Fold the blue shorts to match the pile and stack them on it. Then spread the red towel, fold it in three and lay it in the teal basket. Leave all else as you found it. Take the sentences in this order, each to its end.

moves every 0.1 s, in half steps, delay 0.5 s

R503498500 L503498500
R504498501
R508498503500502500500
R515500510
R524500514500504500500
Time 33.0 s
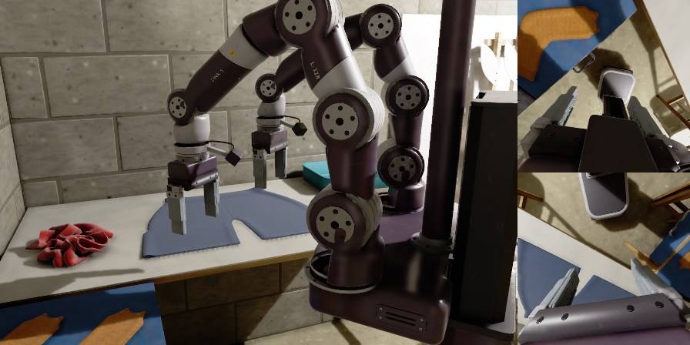C516 R506580508501600500450500414094e566488500 L467582450500600500550500586094e520488424

R535498520500506500500
R546498526500510500500
R555496533500512500500e538486497 Le500502500
R564496538500512500500e543486493
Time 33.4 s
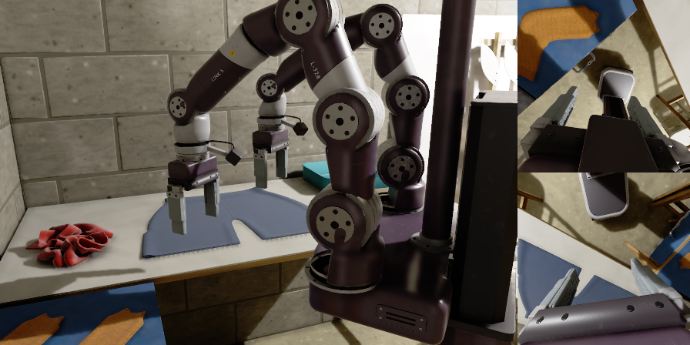C516 R508580509501600500449500414094e567488500 L467582450500600500550500586094e520488424

R574498545501514498500e548492487
R585498551501516498500e553498481
R589498555501518498500e551500474
R592496554503518500500e540502468
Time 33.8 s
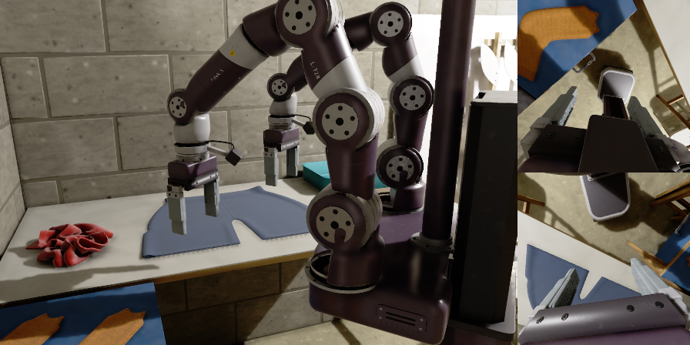C516 R516580515500600499444499417094e574487500 L467582450500600500550500586094e520489423

R592496554502518497500 L500500500
R592496557502518497500
R592498557502518497500
R592498557502518497500
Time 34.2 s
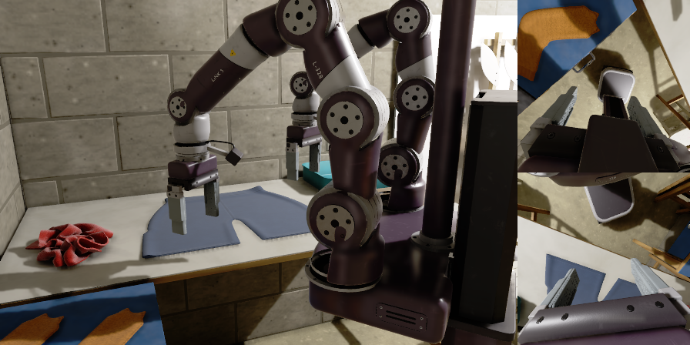C516 R533579525500600499435499424094e584486496 L467582450500600500550500586094e520489423

R592496557502518497500
R592496557502518497500
R594496556502518497500
R594496556501518496500
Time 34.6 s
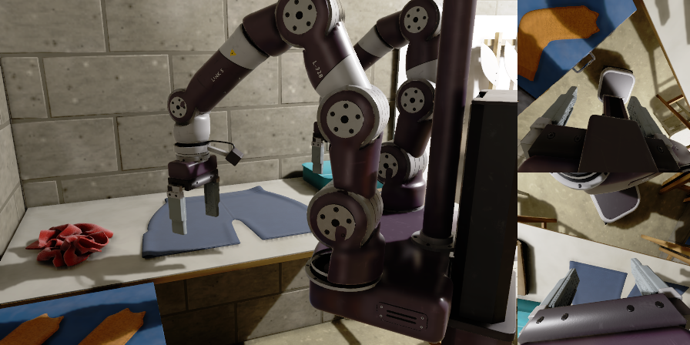C516 R551579536499600499425499433094e588486489 L467582450500600500550500586094e519488424

R594498556501516496500
R594498558501516496500
R594496558502518497500
R594496556502518497500
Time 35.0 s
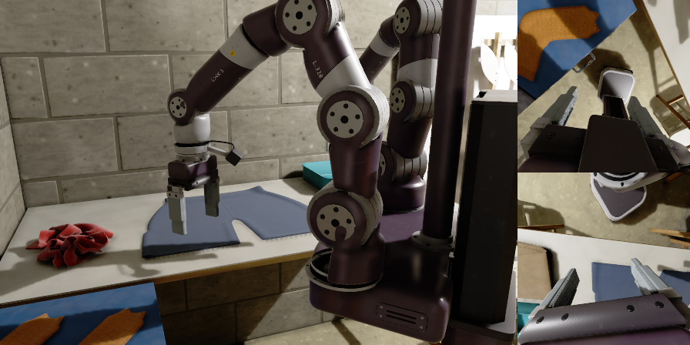C516 R570579548499600499417498444094e583486490 L467582450500600500550500586094e519488424

R592496554501518498500
R594496556500518497500
R589498555501518496500
R568502540502514497500
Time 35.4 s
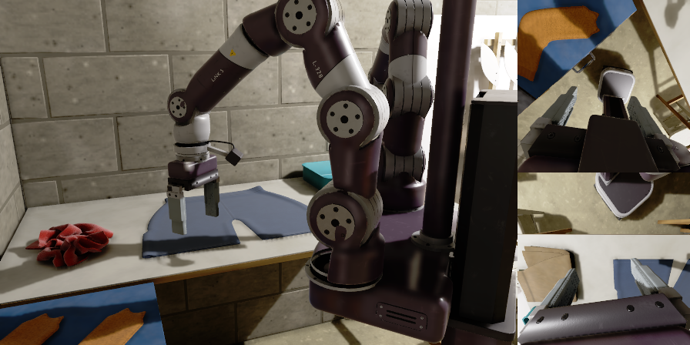C516 R589578559499600499411499454094e582486500 L467582450500600500550500586094e519488424

R534502519
R509500505
hold
hold
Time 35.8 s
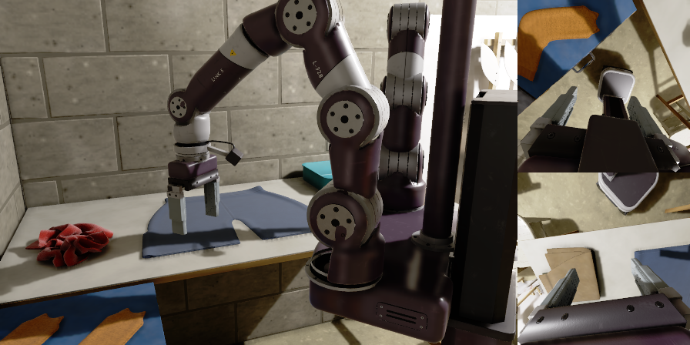C516 R608578571499600499406499466094e587487514 L467582450500600500550500586094e519488424

hold
R500496500 L501496498
R500488500e500490500 L500488497e500488500
R500472497e500474500 L500474497e500474500
